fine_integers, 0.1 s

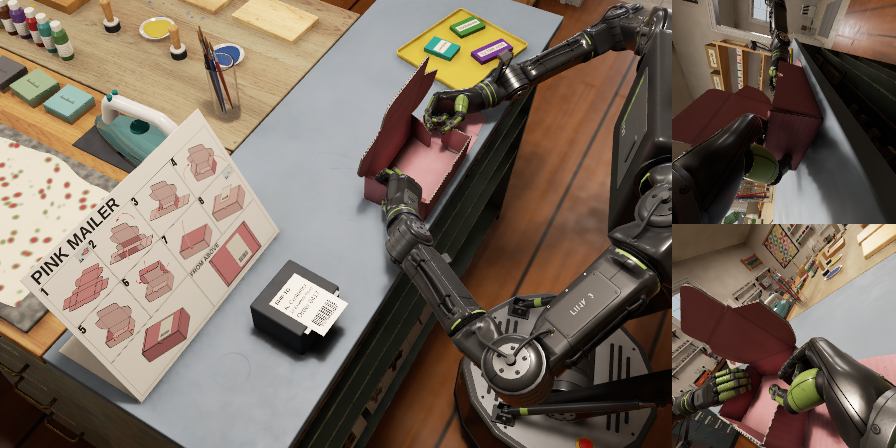R 438 -132 921, 17 98 -14, 99 -17 -2, 4, tips 21 31 123, 17 56 123, 6 43 73, -10 41 65, -22 39 58. L 498 67 892, 59 -41 -70, 26 91 -32, 7, tips 17 -44 120, 21 -64 124, 4 -67 125, -12 -73 122, -29 -68 109. Base. Camera 341 942 1955, 18 -59 -79, -96 -28 -1
43797,-13159,92050,-14499,-11963,-12411,423,2063,3071,12323,1698,5648,12333,621,4341,7287,-958,4057,6498,-2165,3911,5837,49789,6715,89201,1740,23966,-5149,650,1681,-4409,11987,2073,-6408,12417,410,-6710,12521,-1243,-7267,12153,-2946,-6836,10933,0,0,0

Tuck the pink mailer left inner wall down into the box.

43878,-13352,91184,-14652,-11939,-12376,1438,1502,2596,12373,1471,6602,12557,618,4342,7300,-963,4066,6428,-2146,3911,5840,49826,6933,88400,1692,23688,-5064,0,1681,-4909,11787,2067,-5858,12309,415,-6072,12386,-1242,-7106,12150,-2734,-6791,10920,2,12,1
